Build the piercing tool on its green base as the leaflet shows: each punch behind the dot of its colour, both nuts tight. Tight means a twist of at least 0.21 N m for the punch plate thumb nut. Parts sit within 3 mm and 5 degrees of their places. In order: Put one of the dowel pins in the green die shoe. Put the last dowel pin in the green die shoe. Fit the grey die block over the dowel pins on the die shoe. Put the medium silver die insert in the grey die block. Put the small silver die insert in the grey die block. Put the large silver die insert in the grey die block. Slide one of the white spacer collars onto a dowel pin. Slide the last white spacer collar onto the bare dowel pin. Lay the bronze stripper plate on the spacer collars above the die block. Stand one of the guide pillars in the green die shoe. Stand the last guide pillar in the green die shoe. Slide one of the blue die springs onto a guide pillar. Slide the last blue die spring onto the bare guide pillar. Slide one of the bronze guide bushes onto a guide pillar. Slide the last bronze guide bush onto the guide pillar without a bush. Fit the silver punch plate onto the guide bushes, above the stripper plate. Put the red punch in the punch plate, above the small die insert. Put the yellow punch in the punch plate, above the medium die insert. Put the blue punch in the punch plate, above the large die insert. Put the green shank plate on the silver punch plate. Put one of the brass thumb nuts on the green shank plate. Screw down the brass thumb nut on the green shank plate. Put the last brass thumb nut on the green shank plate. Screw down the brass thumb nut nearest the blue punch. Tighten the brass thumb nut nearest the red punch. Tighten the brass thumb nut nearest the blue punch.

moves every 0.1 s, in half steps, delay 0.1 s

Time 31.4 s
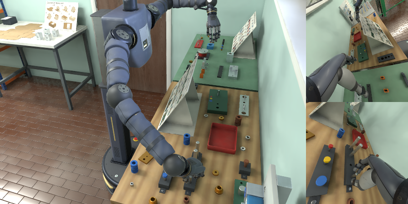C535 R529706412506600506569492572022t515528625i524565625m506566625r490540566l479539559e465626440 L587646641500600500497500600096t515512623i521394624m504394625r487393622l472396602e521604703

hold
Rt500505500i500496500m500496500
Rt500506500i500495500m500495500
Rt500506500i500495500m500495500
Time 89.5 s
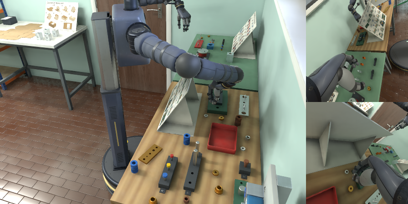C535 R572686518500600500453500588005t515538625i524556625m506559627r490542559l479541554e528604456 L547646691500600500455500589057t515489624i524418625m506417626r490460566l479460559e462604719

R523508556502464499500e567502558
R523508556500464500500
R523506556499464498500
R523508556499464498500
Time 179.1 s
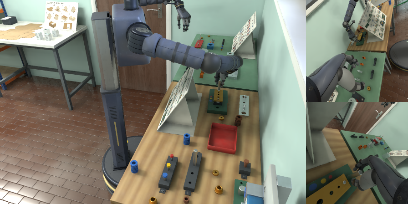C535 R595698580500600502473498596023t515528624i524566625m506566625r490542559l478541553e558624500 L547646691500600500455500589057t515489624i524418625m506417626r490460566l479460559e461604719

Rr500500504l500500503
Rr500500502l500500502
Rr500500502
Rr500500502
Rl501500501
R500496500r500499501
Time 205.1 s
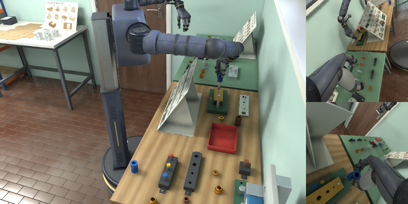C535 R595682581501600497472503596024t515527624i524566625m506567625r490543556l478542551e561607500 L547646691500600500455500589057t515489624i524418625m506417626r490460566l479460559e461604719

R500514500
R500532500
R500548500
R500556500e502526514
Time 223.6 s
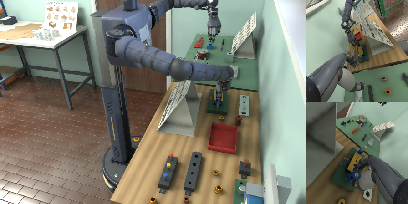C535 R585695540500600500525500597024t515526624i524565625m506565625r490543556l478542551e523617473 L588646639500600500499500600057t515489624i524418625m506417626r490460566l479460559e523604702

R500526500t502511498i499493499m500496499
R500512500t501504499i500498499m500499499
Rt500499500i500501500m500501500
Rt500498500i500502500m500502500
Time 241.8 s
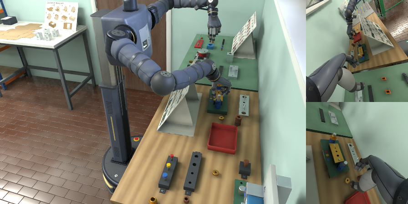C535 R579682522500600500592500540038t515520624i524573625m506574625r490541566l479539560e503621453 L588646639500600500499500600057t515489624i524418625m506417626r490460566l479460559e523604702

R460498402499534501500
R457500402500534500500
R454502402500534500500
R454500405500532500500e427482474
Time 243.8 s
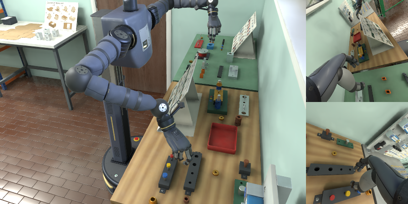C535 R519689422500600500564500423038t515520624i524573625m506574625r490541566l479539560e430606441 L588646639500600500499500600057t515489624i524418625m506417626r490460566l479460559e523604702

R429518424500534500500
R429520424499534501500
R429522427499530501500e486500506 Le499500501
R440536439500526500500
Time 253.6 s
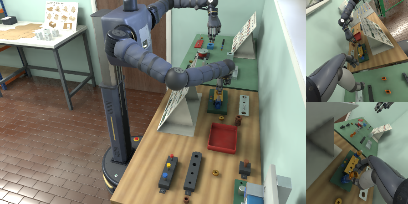C535 R585684540500600500524500597017t515531624i524563625m506563626r490543556l478541551e519626470 L588646640500600500499500600057t515489624i524418625m506417626r490460566l479460559e523604702

R501504496
R500506497
R499506499
R499506499
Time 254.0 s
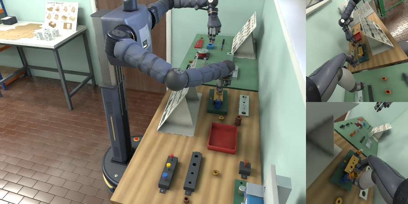C535 R585685539500600500525500597017t515531624i524563625m506563626r490543556l478541551e519626470 L588646640500600500499500600057t515489624i524418625m506417626r490460566l479460559e523604702

R499508499
R500508500
R500506500
hold
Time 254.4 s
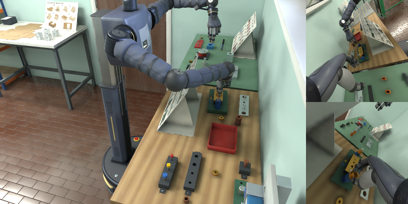C535 R585687539500600500525500597017t515531624i524563625m506563626r490543556l478541551e518627470 L588646639500600500499500600057t515489624i524418625m506417626r490460566l479460559e523604702

R500500500
hold
hold
R500516500
R499530499
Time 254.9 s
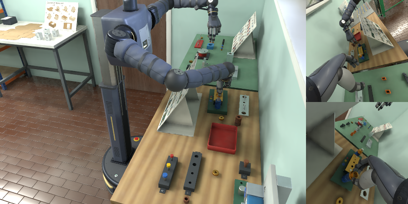C535 R585688539500600500525500597017t515531624i524563625m506563626r490543556l478541551e518627470 L588646640500600500499500600057t515489624i524418625m506417626r490460566l479460559e523604702

R499532499
R500526500t501508498i499496499m500496499e501506504
R500514500t500503500i500499500m500498500
Rt500499500i500501500m500501500
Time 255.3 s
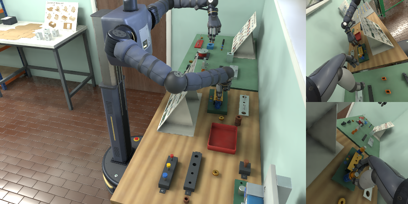C535 R585694539500600500524500597017t515531624i524563625m506563626r490543556l478541551e518630472 L588646639500600500499500600057t515489624i524418625m506417626r490460566l479460559e523604702

Rt500498500i500502500m500502500
Rt500497500i500503500m500503500
R500500500t500496500i500504500m500504500
Rt500495500i500505500m500505499r500500503l500500503
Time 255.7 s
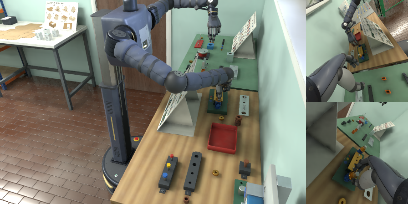C535 R585694539500600500525500597022t515529625i524565625m506565626r490543556l478541551e518630472 L588646640500600500499500600057t515489624i524418625m506417626r490460566l479460559e523605702

Ri499503500r500499504l500499503
Rr500498507l501498506
Rr500499504l500499504
Rr500501504l500500503
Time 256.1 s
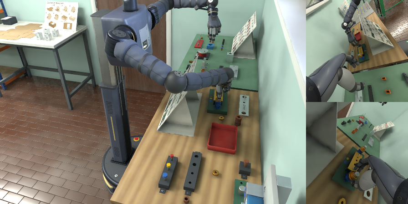C535 R585695539500600500525500597031t515524625i524570625m506570625r490541560l478540554e518630472 L588646640500600500499500600057t515489624i524418625m506417626r490460566l479460559e523605702

Rr500500502l500500502
Rr500500502
hold
Rr500499501l501500501
R499498499r500499501
R500486500
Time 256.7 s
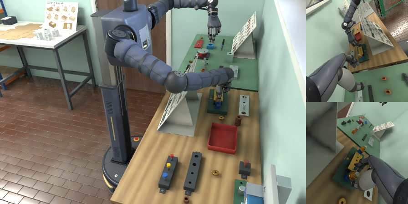C535 R585695539500600500525500597031t515524625i524570625m506570625r490541565l478540558e518630472 L588646640500600500499500600057t515489624i524418625m506417626r490460566l479460559e523605702

R500472500r500500501l500499501
R500458500
R499452499
R500458500
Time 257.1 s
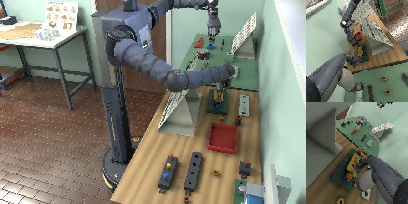C535 R585689539500600500525500597031t515524625i524570625m506570625r490540566l479539560e518628470 L588646639500600500499500600057t515489624i524418625m506417626r490460566l479460559e523605702

R500472500
R500486500
hold
hold
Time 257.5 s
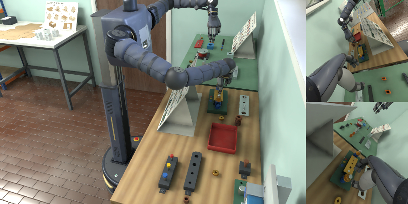C535 R585682539500600500524500597031t515524625i524570625m506570625r490540566l479539560e519625469 L588646640500600500499500600057t515489624i524418625m506417626r490460566l479460559e523605702

hold
B500500506
B500500518
B500500531
L498500504 B500500542
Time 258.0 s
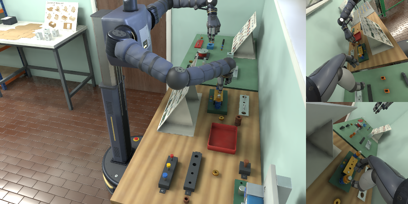C535 R586683542500600500522500597031t515524625i524570625m506570625r490540566l479539560e521625471 L586646642500600500497500600057t515489624i524418625m506417626r490460566l479460559e520605704

B500500552
R500500503 L498500504 B500500561
R500500503 B500500567
B500500572
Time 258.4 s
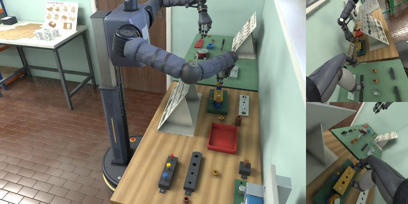C535 R590683562500600500507500600031t515524625i524570625m506570625r490540566l479539560e537625482 L575646662500600500481500598057t515489624i524418625m506417626r490460566l479460559e500605712

B500500575
B500500576
B500500574
B500500571
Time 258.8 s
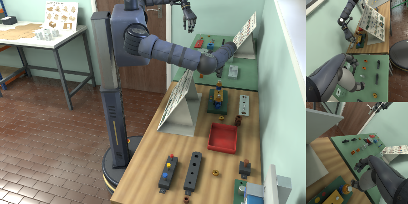C535 R590683593500600500485500599031t515524625i524570625m506570625r490540566l479539560e556625503 L553646686500600500460500591057t515489624i524418625m506417626r490460566l479460559e469605718

B500500565
B500500558
B500500548
B500500538
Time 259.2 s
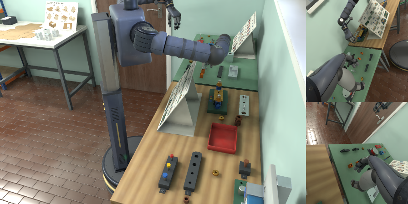C535 R584683619500600500465500594031t515524625i524570625m506570625r490540566l479539560e570625524 L529646703500600500442500581057t515489624i524418625m506417626r490460566l479460559e440605718

B500500526
R502500496 B500500514
L504498496
R502500496
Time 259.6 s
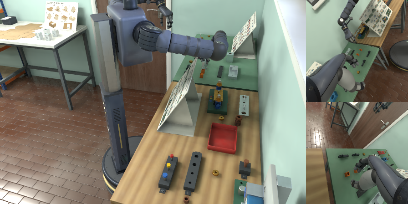C535 R580682630500600500457500590031t515524625i524570625m506570625r490540566l479539560e574625534 L518646709500600500435500576057t515489624i524418625m506417626r490460566l479460559e428605716

hold
L500500500
hold
hold
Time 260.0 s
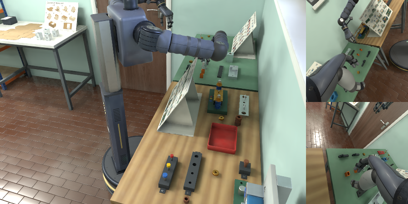C535 R580683630500600500457500590031t515524625i524570625m506570625r490540566l479539560e574625534 L519646709500600500435500576057t515489624i524418625m506417626r490460566l479460559e429605716

hold
R511500493500508500500t500496500i500504500m500504500
R525502486500516500500t500488500i500512500m500512500
R536504479500526500500t500483500i500517500m500517500
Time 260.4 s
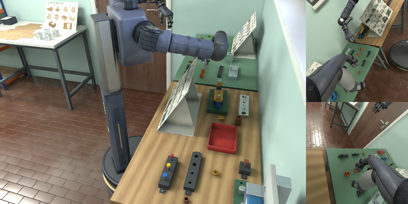C535 R581683629500600500459500591032t515523625i524570625m506571625r490540566l479539560e574625533 L519646709500600500435500576057t515489624i524418625m506417626r490460566l479460559e429605716

R546506474500532500500m500513500
R552506472500536500500
R550506470500536500500
R548504470500536500500
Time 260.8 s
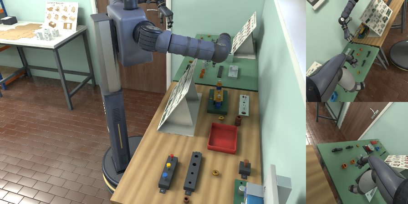C535 R591684624499600500481500598065t515507625i524587625m506587625r490540566l479539560e574624527 L519646709500600500435500576057t515489624i524418625m506417626r490460566l479460559e429605716

R547504468500538500500e499484468
R545506466500538498500
R543506464500536498500
R541504464500536500500
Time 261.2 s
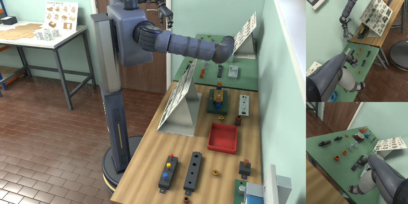C535 R601685617500600500510500600066t515506625i524587625m506587625r490540566l479539560e574622520 L519646709500600500435500576057t515489624i524418625m506417626r490460566l479460559e429605716

R539504463500538500500
R537506463500538500500
R535506461500536500500
R531506459500536500500
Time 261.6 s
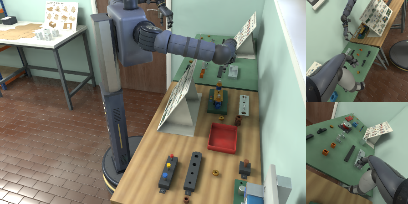C535 R610686609499600500538500593066t515506625i524587625m506587625r490540566l479539560e573620514 L519646709500600500435500576057t515489624i524418625m506417626r490460566l479460559e429605716

R531506457498538500500
R527506458498538500500
R524504456500536498500e494494476
R524504454500536498500
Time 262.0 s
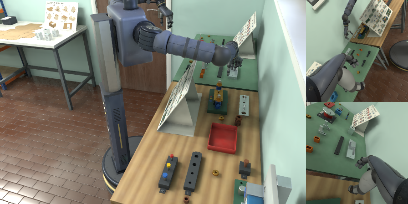C535 R617687600499600500562501578066t515506625i524587625m506587625r490540566l479539560e571620509 L519646709500600500435500576057t515489624i524418625m506417626r490460566l479460559e429605716

R522504454500538500500
R520508452500538500500
R520506452500536500500
R516504451500536500500
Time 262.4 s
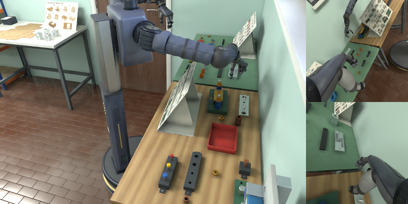C535 R622689589500600500582500558066t515506625i524587625m506587625r490540566l479539560e570620504 L519646709500600500435500576057t515489624i524418625m506417626r490460566l479460559e429604716

R514506449498538500500
R512506449498538500500
R512504449500536500500e493500483
R507506445500536500500e492496481
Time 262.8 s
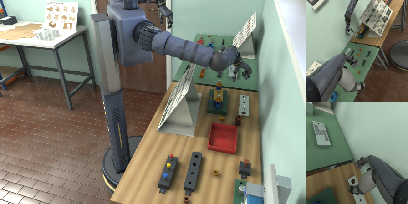C535 R625690578500600500595500532066t515506625i524587625m506587625r490540566l479539560e568622499 L519646709500600500435500576057t515489624i524418625m506417626r490460566l479460559e429604716

R505506443500538500500
R503506444500536500500
R503506442498536500500
R501506442498538500500
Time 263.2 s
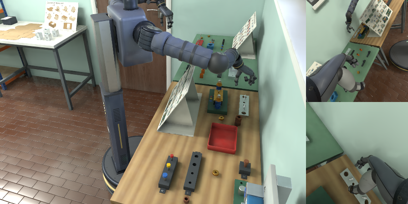C535 R627691566500600501600500505066t515506625i524587625m506587625r490540566l479539560e565622495 L519646709500600500435500576057t515489624i524418625m506417626r490460566l479460559e429605716

R497510442500536500500
R495526444500534502500
R498542450500530500500
R499546470498518500500e498514504
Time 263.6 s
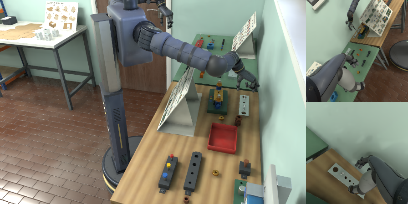C535 R626694553500600501597500477066t515506625i524587625m506587625r490540566l479539560e563623491 L519646709500600500435500576057t515489624i524418625m506417626r490460566l479460559e429605716

R501540488498508500500e503510510
R500524498
hold
hold
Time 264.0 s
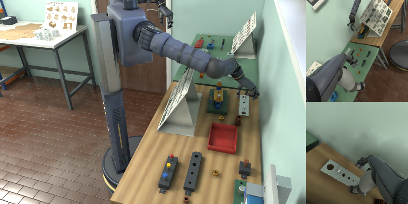C535 R626703549500600500595500468066t515506625i524587625m506587625r490540566l479539560e563626492 L519646709500600500435500576057t515489624i524418625m506417626r490460566l479460559e429605716

hold
hold
hold
hold
R500516502
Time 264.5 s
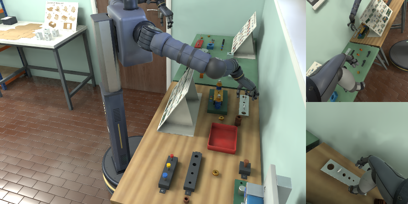C535 R626702549500600500595500469066t515506625i524587625m506587625r490540566l479539560e563626492 L519646709500600500435500576057t515489624i524418625m506417626r490460566l479460559e429605716

R500534502
R500548500502498500500
R500552500
R500544500
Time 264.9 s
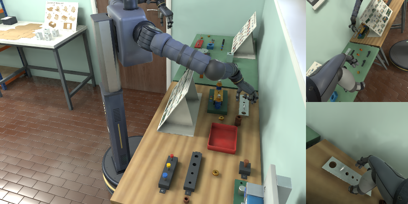C535 R626710549500600500595500469066t515506625i524587625m506587625r490540566l479539560e563629493 L519646709500600500435500576057t515489624i524418625m506417626r490460566l479460559e429605716

R500530500
R498516500
hold
hold
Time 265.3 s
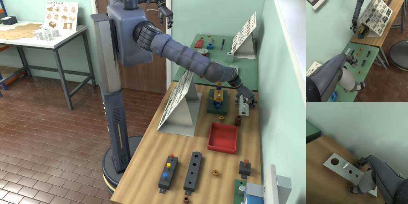C535 R626716549500600501595500469066t515506625i524587625m506588625r490540566l479539560e562633495 L519646709500600500435500576057t515489624i524418625m506417626r490460566l479460559e429605716

Rt500503500i500495500m500496500
Rt500504500i500494500m500495500
Rt500504500
Rt500504500i500495500m500495500
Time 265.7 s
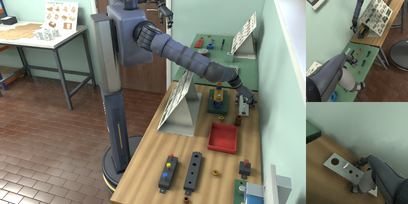C535 R626716550500600501595500469060t515509625i524583625m506585625r490540566l479539560e562633495 L519646709500600500435500576057t515489624i524418625m506417626r490460566l479460559e429605716

Rt500504500i500495500m500495500
Ri500495500m500495500
Rt500504500i500501500m500495500
Rt500504500i500501500m500495500
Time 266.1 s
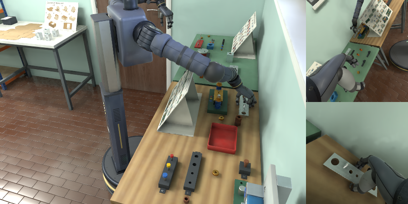C535 R626716550500600501595500469051t515513625i524579625m506579625r490540566l479539560e562633495 L519646709500600500435500576057t515489624i524418625m506417626r490460566l479460559e429605716

Rt500504500m500501500
Rt500500499m500501500
Rt501512499i500494500m500494499r500500499l500501499
Rt502524495i499487498m500486497r500500497l501500497
Rt503534491i498482497m499482495
Rr500500497l501500497
